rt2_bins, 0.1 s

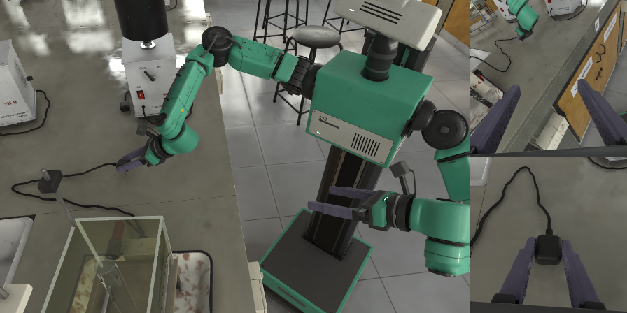R 512 -512 950, 44 -72 -53, -85 -53 1, 35. L 388 55 1100, 0 -90 -43, -95 13 -27, 80. Camera 868 176 1665, -57 -43 -70, -61 79 1

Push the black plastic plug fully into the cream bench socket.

0 128 131 136 128 128 128 176 128 128 128 128 128 128 0
